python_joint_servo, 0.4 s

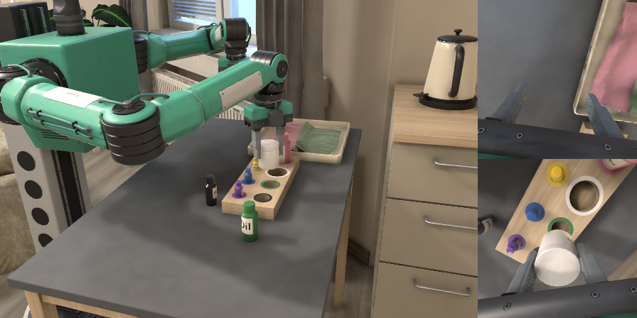R joints 88 22 -81 89 -93 99 -67, 615 -51 932, 0 -1 -100, 72 69 -1, 52. L joints 85 70 -70 131 98 -102 -29, 417 314 964, 0 0 -100, 100 0 0, 79. Torso joints 541. Base. Camera 863 -1016 1355, -29 87 -41, 95 31 -4
right.servo_j([1.533, 0.380, -1.411, 1.552, -1.615, 1.721, -1.168])
right.gripper.move(0.052)
left.servo_j([1.476, 1.228, -1.224, 2.290, 1.714, -1.779, -0.503])
left.gripper.move(0.079)
torso.move(0.541)
base.move(0.000, 0.000, 0.000)

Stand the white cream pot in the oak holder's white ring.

right.servo_j([1.517, 0.245, -1.435, 1.453, -1.646, 1.689, -1.134])
right.gripper.move(0.046)
